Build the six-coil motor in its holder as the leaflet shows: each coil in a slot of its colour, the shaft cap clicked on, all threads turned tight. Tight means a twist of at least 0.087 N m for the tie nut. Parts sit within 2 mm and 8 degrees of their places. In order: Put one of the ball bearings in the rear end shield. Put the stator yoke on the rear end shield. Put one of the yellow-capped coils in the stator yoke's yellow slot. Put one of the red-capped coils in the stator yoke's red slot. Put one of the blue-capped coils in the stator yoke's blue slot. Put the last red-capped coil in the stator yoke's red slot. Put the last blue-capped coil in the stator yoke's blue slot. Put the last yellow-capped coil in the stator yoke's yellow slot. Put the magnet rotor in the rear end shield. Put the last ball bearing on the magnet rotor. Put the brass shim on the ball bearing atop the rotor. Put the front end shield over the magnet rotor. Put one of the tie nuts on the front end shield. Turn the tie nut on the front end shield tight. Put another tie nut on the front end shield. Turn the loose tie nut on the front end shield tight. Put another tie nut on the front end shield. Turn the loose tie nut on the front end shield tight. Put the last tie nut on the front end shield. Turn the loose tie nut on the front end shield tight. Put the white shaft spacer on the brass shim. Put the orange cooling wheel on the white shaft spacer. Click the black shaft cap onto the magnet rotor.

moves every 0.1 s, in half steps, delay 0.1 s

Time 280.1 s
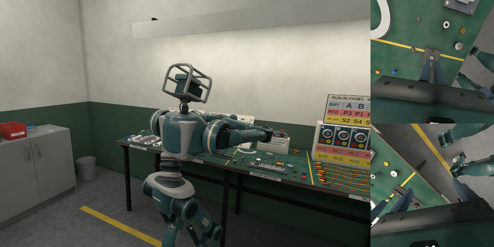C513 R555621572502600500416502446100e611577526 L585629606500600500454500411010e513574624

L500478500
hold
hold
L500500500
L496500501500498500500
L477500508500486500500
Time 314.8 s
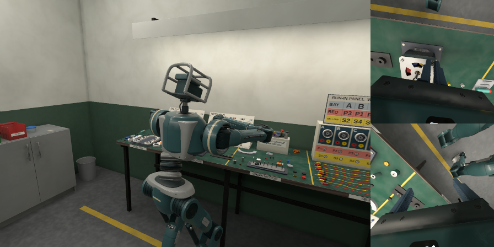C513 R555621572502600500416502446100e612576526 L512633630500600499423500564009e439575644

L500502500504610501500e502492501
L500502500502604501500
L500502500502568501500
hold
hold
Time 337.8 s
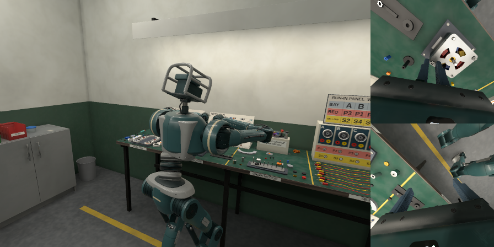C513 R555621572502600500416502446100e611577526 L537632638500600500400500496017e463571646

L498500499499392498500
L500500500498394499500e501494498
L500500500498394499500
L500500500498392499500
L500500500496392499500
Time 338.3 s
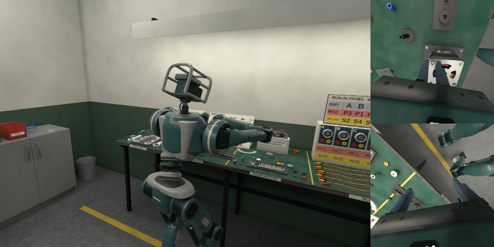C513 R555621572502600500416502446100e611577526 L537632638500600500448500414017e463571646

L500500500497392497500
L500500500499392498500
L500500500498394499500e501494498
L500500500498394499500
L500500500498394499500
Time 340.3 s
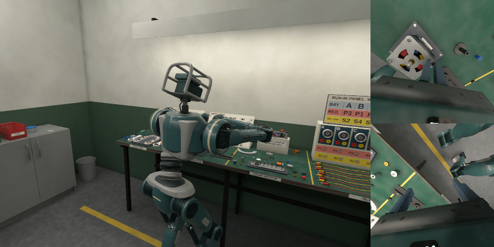C513 R555621572502600500416502446100e612576526 L537633637500600500599500513009e463572646

L500500500502584501500
L500500500502602501500
L500500500502606501500
L500498500504606501500
L500498500504608501500e502494501
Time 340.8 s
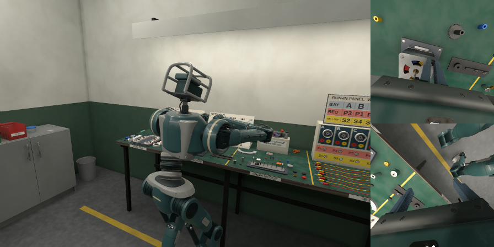C513 R555621572502600500416502446100e611576526 L537633637500600499585499447009e463573646

L500498500504608501500
L500498500502606501500
L500498500502608501500
L500498500504608501500
L500498500504608501500
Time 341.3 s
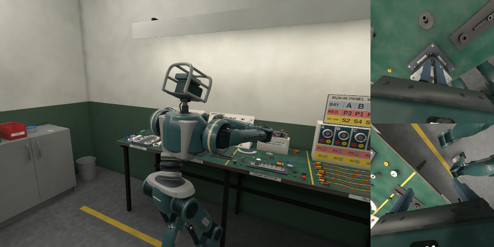C513 R555621572502600500416502446100e611576526 L537633638500600499503499400009e462572646

L500498500504608501500e504494501
L500498500504608501500
L500498500504608501500
L501498498502608501500
L501498498501608502500
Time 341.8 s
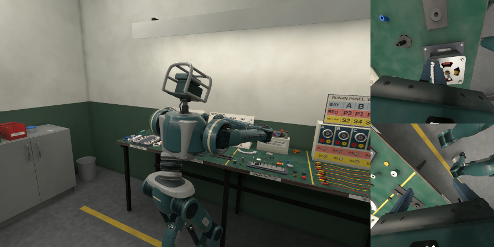C513 R555621572502600500416502446100e611576526 L537633638500600500418500442009e463572646

L501498498504606501500
L501498498504606501500
Re500502500 L500498500502608501500e500494500
L500498500501608502500
L500498500503608503500
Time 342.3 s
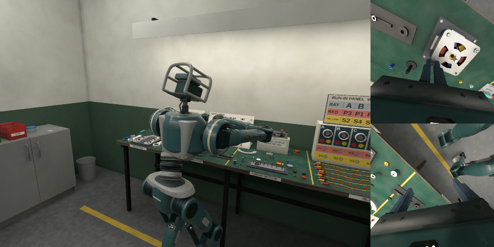C513 R555621572502600500416502446100e611576526 L537633638500600500403500525009e463572646

L498498499504608501500
L498498499502608501500
L498498499502600501500
L498498499502564501500
L500498500502526501500
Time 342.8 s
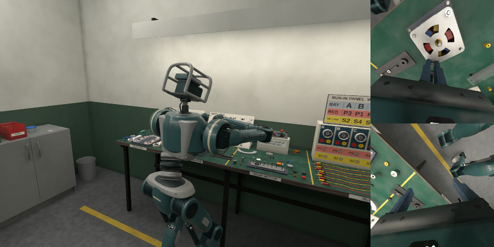C513 R555621572502600500416502446100e611577526 L537633638500600499475501597009e462572646

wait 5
L498496499
hold
hold
L498496499502500501510
L498496499502500501508
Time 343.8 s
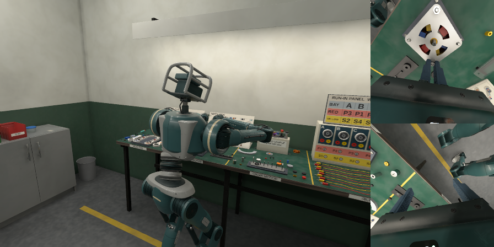C513 R555621572502600500416502446100e611577526 L537633638500600499486501599009e462572646

hold
L500500500
L500502500498476501500
Re500502500 L500500500498432499500e502494501
L500500500498402499500
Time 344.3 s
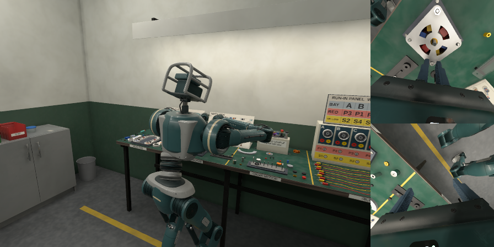C513 R555621572502600500416502446100e611577526 L537632638500600500484500599017e463572646

L500500500498390499500
L501502498496390499500
L500500500499390498500
L500500500498388499500e499498502
L500500500496388499500
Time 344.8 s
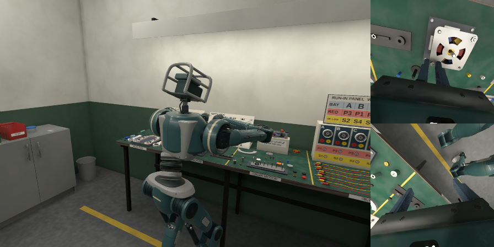C513 R555621572502600500416502446100e611577526 L537632637500600500409500541017e463572646

L500500500497390497500
L500500500499390498500
Re500502500 L500500500498390499500e502494501
L500500500498390499500
L500500500498390499500
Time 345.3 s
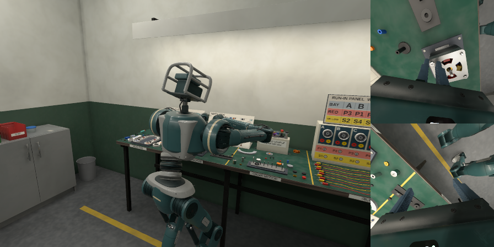C513 R555621572502600500416502446100e611577526 L537633637500600500417500444017e463572646

L500500500496390499500
L500500500497390497500
L500500500499388498500e499498502
L500500500498390499500
L500500500498390499500
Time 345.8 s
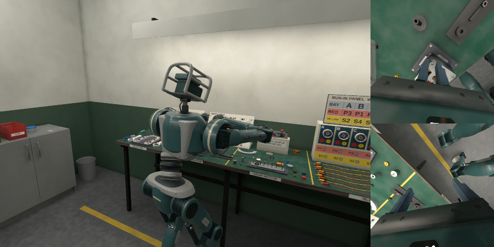C513 R555621572502600500416502446100e611577526 L537633637500600499493499400017e463572646

L500500500498390499500
Re500502500 L500500500498388499500e500496500
L500500500496390499500
L500500500499388498500
L500500500498390499500
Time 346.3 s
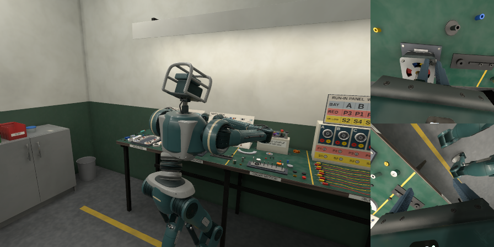C513 R555621572502600500416502446100e611577526 L537632637500600499586500449017e463572646

L500500500498390499500
Re500502500 L500500500496390499500e500496500
Re502492499 L500500500499390498500
L500498500498414499500
L500500500498456499500
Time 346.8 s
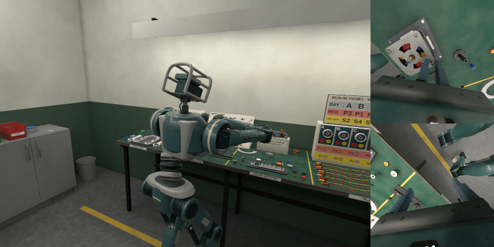C513 R555621572502600500416502446100e611577526 L537633638500600499593501536017e463572646

hold
hold
hold
L500500500500502500483
hold
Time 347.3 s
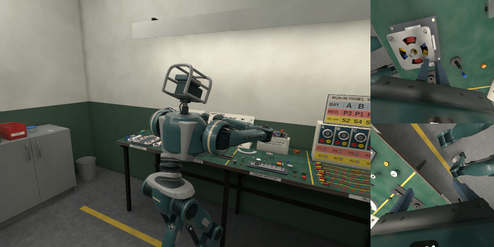C513 R555621572502600500416502446100e612576526 L537632638500600499579500562016e463572646

hold
hold
L500500500502524501500
L500500500502566501500e500494500
L500500500501598502500
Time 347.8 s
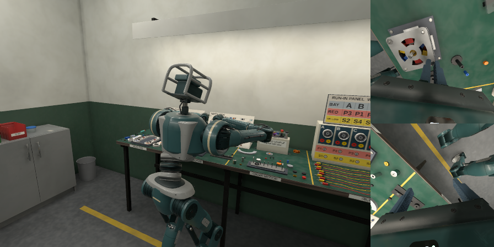C513 R555621572502600500416502446100e612576526 L537632638500600500583500556009e463572646

L500500500504608501500
L500500500504610501500
L500500500502612501500
L500500500502610501500
L500500500504610501500e501492498
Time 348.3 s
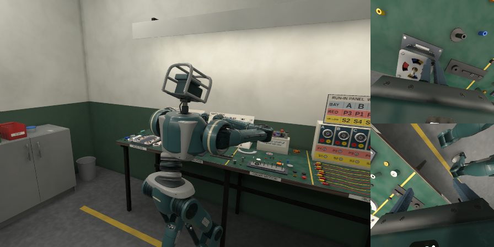C513 R555621572502600500416502446100e612576526 L537633638500600499594500466009e463572646

L500500500504610501500
L500500500502612501500
L500500500502610501500
L500500500504610501500
L500500500504610501500
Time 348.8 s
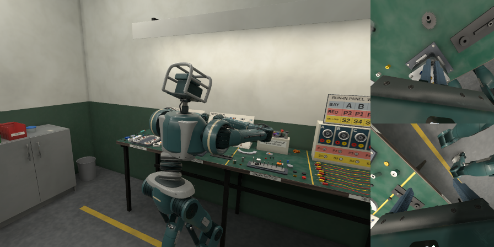C513 R555621572502600500416502446100e612576526 L537633638500600499512499401009e463572646

L500500500504612501500
L500500500504612501500
L500500500504610501500
Re500502500 L500500500504610501500e502492501
L500500500504610501500
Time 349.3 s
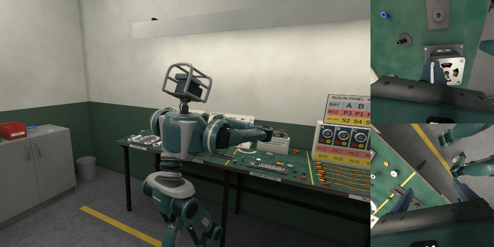C513 R555621572502600500416502446100e612576526 L537633638500600499429500430009e463572646

L500500500504610501500
L500500500503612503500
L500498500501610502500
L500498500502610501500
L500498500502610501500
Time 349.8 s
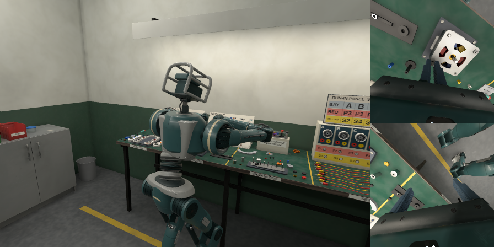C513 R555621572502600500416502446100e612576526 L537633638500600499405500532009e463572646

L500498500504610501500
L500498500504612501500
L500498500504612501500e502494501
L500498500502586501500
L500498500502544501500
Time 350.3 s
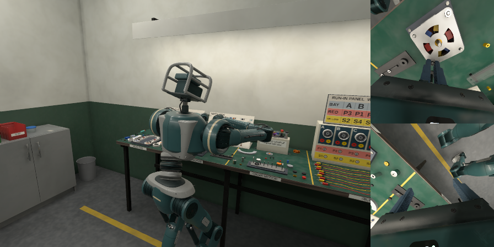C513 R555621572502600500416502446100e612576526 L537633638500600499475501597009e463572646

hold
hold
L500498500500500500510
L500498500500500500508
hold
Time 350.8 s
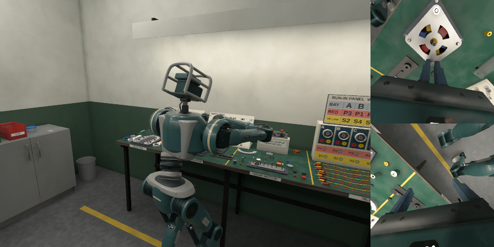C513 R555621572502600500416502446100e612576526 L537632638500600499486501599015e463572646

hold
L500502500502492501500
L500502500500456500500
L501500498498416499500
L498500499496394499500
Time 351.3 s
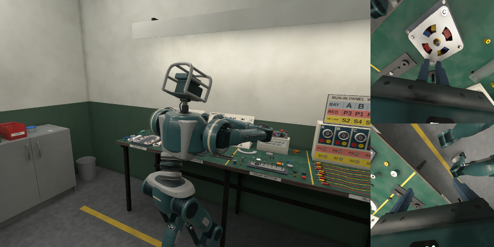C513 R555621572502600500416502446100e612576526 L537632638500600500474500596017e463572646

Re500502500 L500500500496390499500e500496500
L500500500498388499500
L500500500498388499500
L500500500498390499500
L500500500499390498500
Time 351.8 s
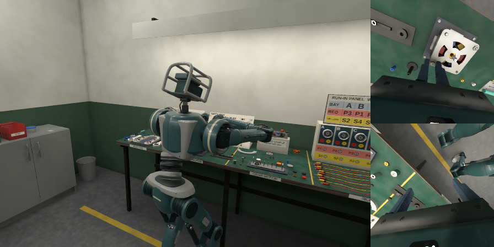C513 R555621572502600500416502446100e612576526 L537632637500600500405500531017e463572646

Re500502500 L500500500499390498500e498496499
L500500500496390499500
L500498500496390499500
L500500500498390499500
L500500500499390498500
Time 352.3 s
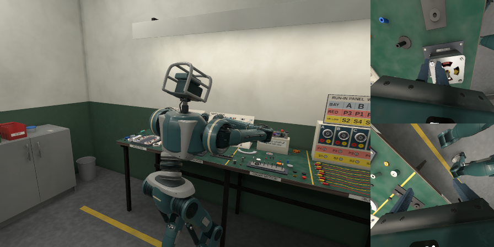C513 R555621572502600500416502446100e611576526 L537632637500600499430499429017e463572646

L500500500499390498500e499496502
L500500500498390499500
L500500500496390499500
L500502500496390499500
L500500500498388499500e499498502
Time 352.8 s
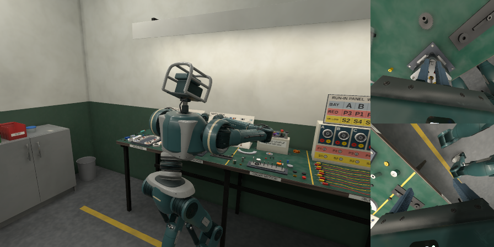C513 R555621572502600500416502446100e611576526 L537633637500600499522499403017e463572646

L500500500498388499500
L500500500499388498500
L500500500498388499500
L500500500498392499500e502496501
L500500500498390499500
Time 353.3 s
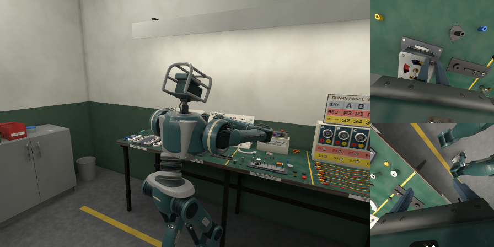C513 R555621572502600500416502446100e611576526 L537632637500600499595500468017e463572646

L500500500499390498500
L500500500496388499500
Re500498500 L500500500496396499500e500496500
L500500500498436499500
L500498500500476500500
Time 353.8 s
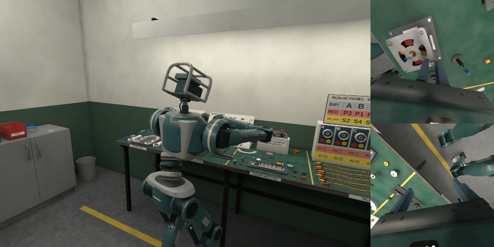C513 R555621572502600500416502446100e611576526 L537633638500600499581501558017e463572646

L500500500
hold
L500500500500500500483
hold
hold
hold
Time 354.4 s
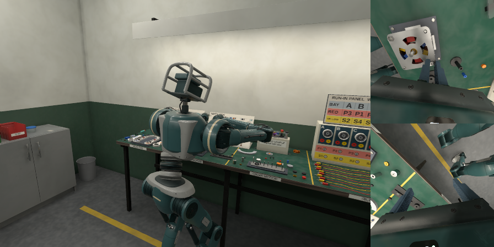C513 R555621572502600500416502446100e612576526 L537632638500600499578501562010e463571646

L500500500500508500500
L500500500502546501500
L500500500502586501500
L500500500502606501500
L500500500504608501500
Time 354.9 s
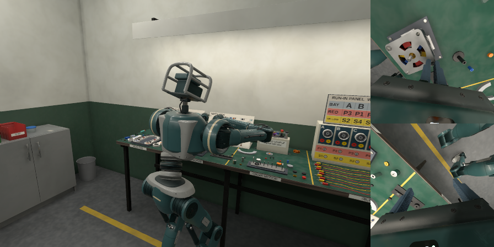C513 R555621572502600500416502446100e612576526 L537632638500600499594500534009e463572646

L500500500504610501500
L500500500504610501500
L500500500502610501500
L500500500502610501500
L500500500504612501500e502494501
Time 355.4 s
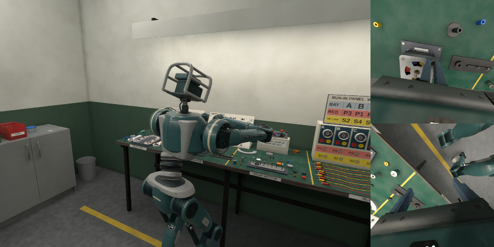C513 R555621572502600500416502446100e612576526 L537632638500600499580500440009e463572646

L500500500504612501500
L500500500503612503500
L500500500501610502500
L500500500502610501500
L500500500502610501500
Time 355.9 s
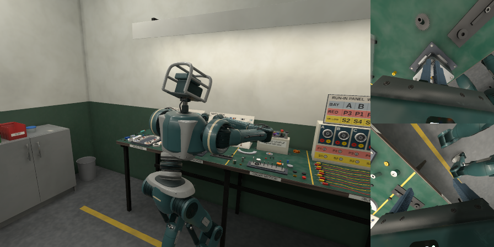C513 R555621572502600500416502446100e612576526 L537632638499600499491499400009e463572646

L500500500504610501500
Re500502500 L500500500504610501500e500494500
L500500500504612501500
L500500500502612501500
L500500500502612501500
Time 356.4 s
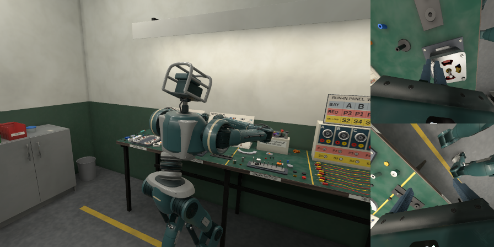C513 R555621572502600500416502446100e611576526 L537633638500600499416499445009e463572646

L500500500502610501500
L500500500504610501500
L500500500504610501500
L500500500504610501500
Re499500502 L500500500501610502500e502494501
